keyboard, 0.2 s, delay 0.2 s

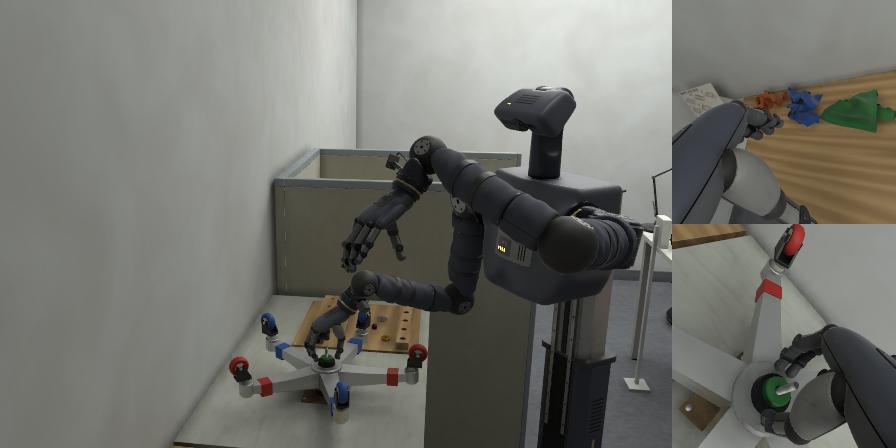R -26 808 1642, 0 100 0, -99 0 -13, 43, tips 15 18 125, 24 75 125, 6 76 125, -10 41 61, -22 40 54. L 73 393 1205, 0 100 0, 90 0 43, 96, tips 15 12 123, 21 -106 124, 4 -106 125, -13 -107 122, -28 -104 102. Base. Camera 1672, 0 26 97, 100 0 0

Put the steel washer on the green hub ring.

R> r11 ring 0 0 1
